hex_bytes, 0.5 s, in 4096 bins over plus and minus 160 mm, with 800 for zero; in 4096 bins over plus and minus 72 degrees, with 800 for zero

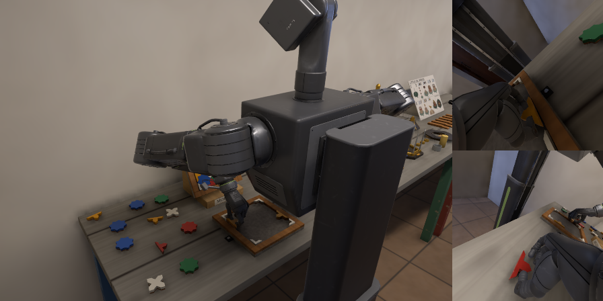R 424 681 1049, 15 98 -15, -67 0 -74, 17, tips 14 19 91, 14 60 91, 5 37 62, -8 33 55, -18 32 50. L 31 672 862, 0 100 0, -60 1 80, 6, tips 14 -25 90, 15 -50 92, 5 -38 53, -9 -36 47, -18 -35 43. Base. Camera 695, 0 41 91, 100 0 0

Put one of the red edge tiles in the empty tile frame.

7F67FC83D800800800C948008008008008008008008008008008008008008008007FE804828800800800FFF800800800800800800800800800800800800800800800800800800
